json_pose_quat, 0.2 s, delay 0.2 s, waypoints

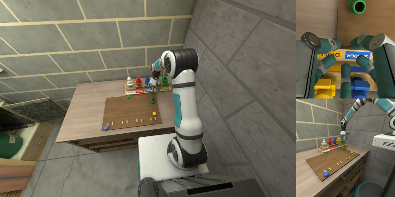R 639 39 148, 0 0 -100, 75 66 0, 37, tips 0 -26 146, 25 -8 146, 16 22 146, -15 21 146, -24 -8 147. Base. Head -7 54. Camera 15 178 876, 58 -7 -81, -12 -99 0
{"arm": {"position": [0.639, 0.039, 0.148], "rotation": [0.001, 0.414, 0.910, 0.001], "gripper": 0.037, "thumb": [0.000, -0.026, 0.146], "index": [0.025, -0.008, 0.146], "middle": [0.016, 0.022, 0.146], "ring": [-0.015, 0.021, 0.146], "little": [-0.024, -0.008, 0.147]}, "base": [0.000, 0.000, 0.000], "head": [-0.120, 0.948]}

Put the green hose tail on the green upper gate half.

{"arm": {"position": [0.572, 0.060, 0.102], "rotation": [0.002, 0.404, 0.915, 0.000], "thumb": [0.000, -0.027, 0.146], "middle": [0.015, 0.021, 0.146]}, "base": [0.000, 0.001, 0.000], "head": [-0.126, 0.945]}
